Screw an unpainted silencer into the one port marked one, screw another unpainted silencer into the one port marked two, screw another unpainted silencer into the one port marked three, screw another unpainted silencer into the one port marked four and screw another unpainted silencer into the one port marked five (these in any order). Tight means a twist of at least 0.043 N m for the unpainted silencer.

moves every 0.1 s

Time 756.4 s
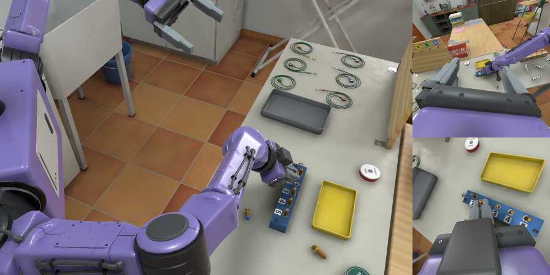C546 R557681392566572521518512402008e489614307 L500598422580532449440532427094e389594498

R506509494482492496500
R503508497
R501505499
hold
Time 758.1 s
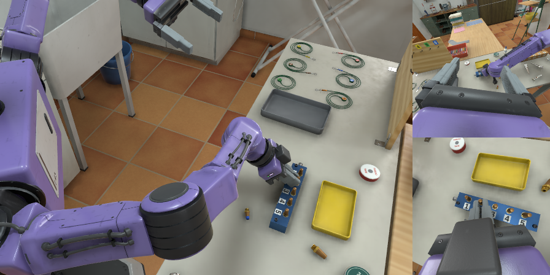C546 R558684392569573498498500400008e490613319 L500598422580532449440532427094e389594498

R501502501501525500500
R501502501501525500500
R501502501500525500500
R501500500500525500500
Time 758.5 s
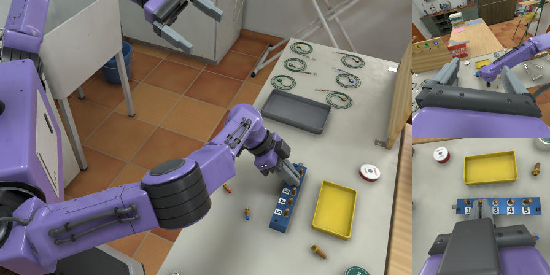C546 R558684392565573478469500405008e489614331 L500598422580532449440532427094e389594498

R501498500500524500500
R501497500501517500500
hold
hold
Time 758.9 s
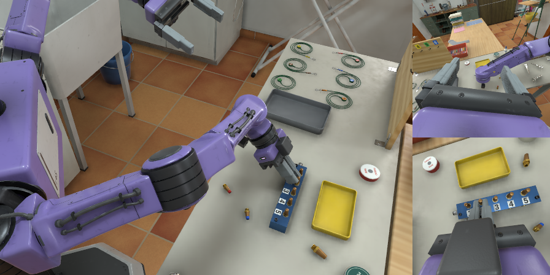C546 R558684392560573467452500412008e487616340 L500598423580532449440532427094e389594498

hold
hold
hold
R501497499500500499510
R501497499500500499504
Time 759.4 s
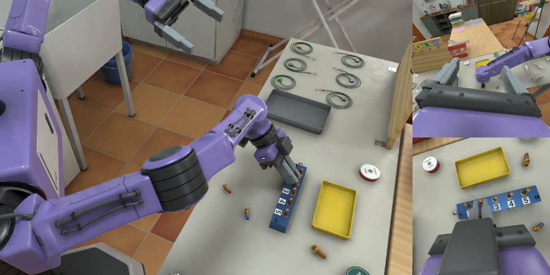C546 R558684392560573467452500412018e487616340 L500598422580532449440532427094e389594498

hold
hold
R498500499
R496499496
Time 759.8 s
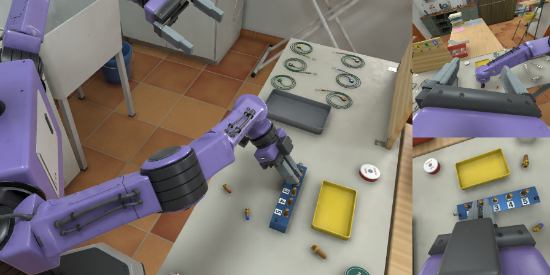C546 R558684392560573467452500412012e487616340 L500598422580532449440532427094e389594498

R499498492
R506497490500499501500
R513497487
R518499485501499502500
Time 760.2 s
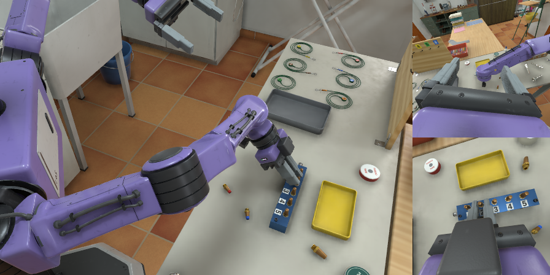C546 R559683391560573469454500411014e488615338 L500598423580532449440532426094e389594498

R519501490 L500499497
R517502499
R509501507
R497499512
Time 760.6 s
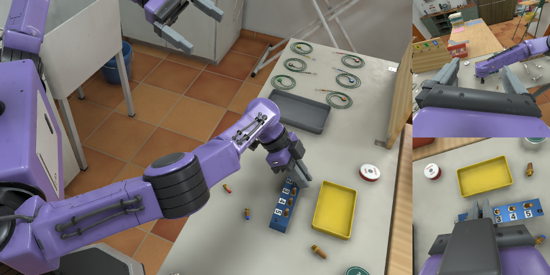C546 R565683389559575470454501411012e488618339 L500598422580532449440532427094e389594498

R487498514499499500500
R481500515500498500500 L499500502
R480501511 L499500502
R481501501501498500500
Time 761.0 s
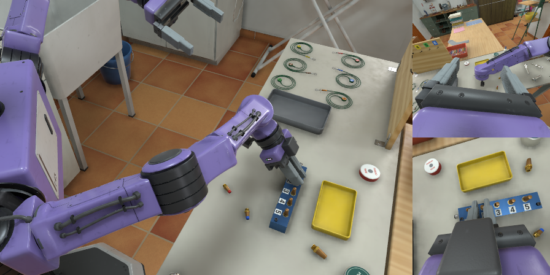C546 R560683392559574469454500411014e487617340 L500597422580532449440532427094e389594498

R491500491
R503499486500498500500
R513498484
R519500484 L500500497
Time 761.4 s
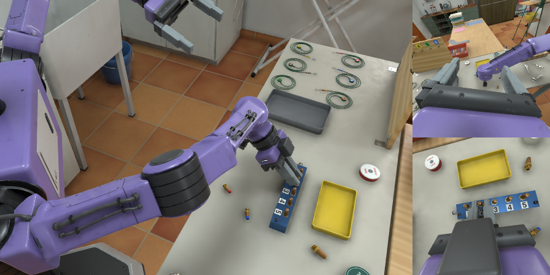C546 R559683391561574472458500409015e488614336 L500598423580532449440532426094e388594498

R519501489500500500500
R518502500
R509501508
R498499513
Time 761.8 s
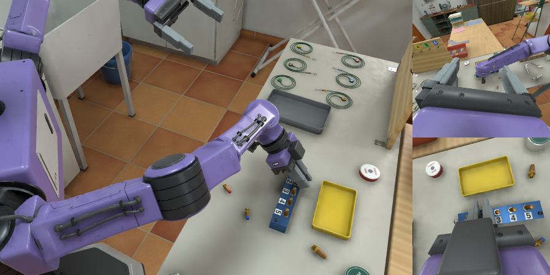C546 R565684389560575472457500410012e488617338 L500598422580532449440532427094e389594498

R487498515500499500500e499501505
R481500516500498500500e499498502 L499499503
R479501511
R481501500 L499500503
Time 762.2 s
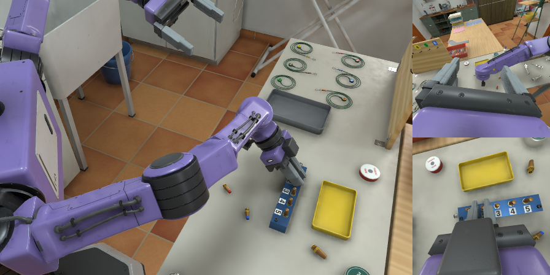C546 R560684392560574471458499409014e488617339 L500597421580532449440532427094e389593498

R491500491501498500500
R503499486
R513499485501499500500
R519500484500499500500
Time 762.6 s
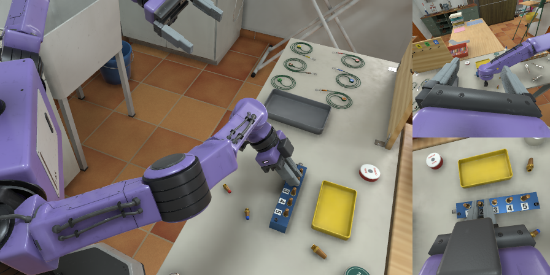C546 R559684391562574474461500408014e489615334 L500598423580532449440532426094e388594498

R520501490
R518502500
R509501508
R497499513 L500500499
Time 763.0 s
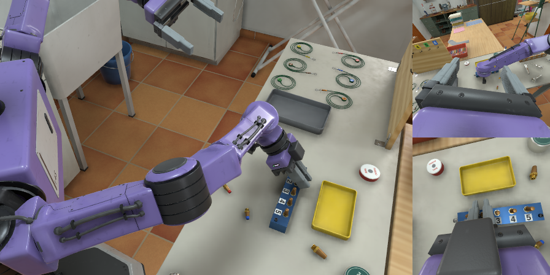C546 R565684389561575474461500408012e489618336 L500598422580532449440532427094e389593498

R487498514500499500500
R480500515500498500500
R479501510500497500500
R481501500
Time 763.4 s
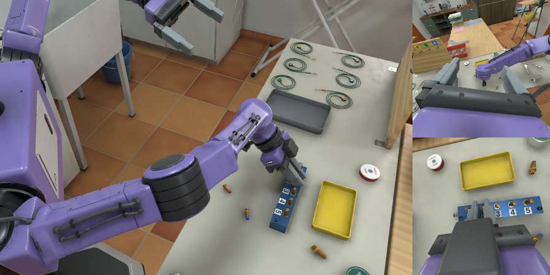C546 R560684392562574474461500408014e488616337 L500598421580532449440532427094e389594498

R491500490
R504499486501499500500
R514499486501499500500
R520500485
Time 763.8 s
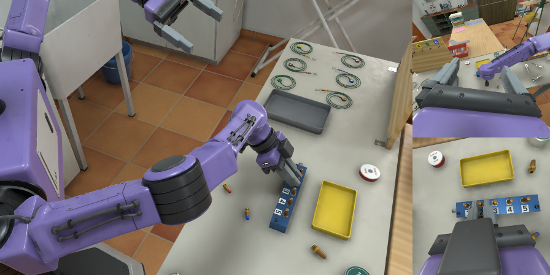C546 R559684391563574477465500406014e489614333 L500598423580532449440532426094e388594498

R519502488500500500500
R515502494
R509502498
R504502500
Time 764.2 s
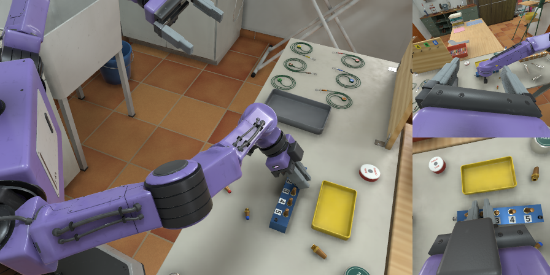C546 R564684389563575477465501406013e489616333 L500598422580532449440532427094e389593498

R501501501
R500501501
R500500501
hold
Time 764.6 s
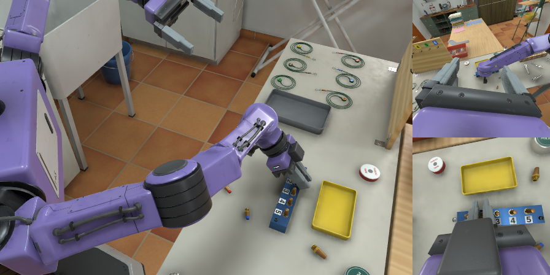C546 R565684389563574477464501407012e489617334 L500598422580532449440532427094e389593498

R501499501
R502500506
R502500510
R496499511500499500500
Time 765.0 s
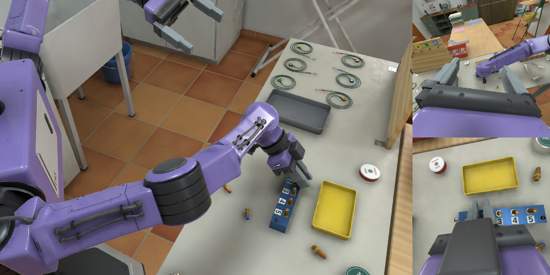C546 R565684390562574476464500407015e489617335 L500598422580532449440532427094e389594498

R489498511500498500500
R482499514500497500500 L500500502
R478501513500497500500
R479501504501497500507
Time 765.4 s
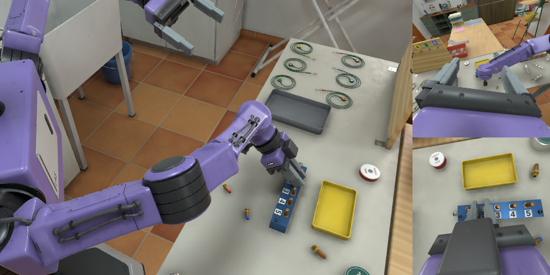C546 R560684392563574476466499406015e488616336 L500598422580532449440532427094e389594498

R484501494
R498500487501498500500
R510499485500498500500
R518500487500498500500
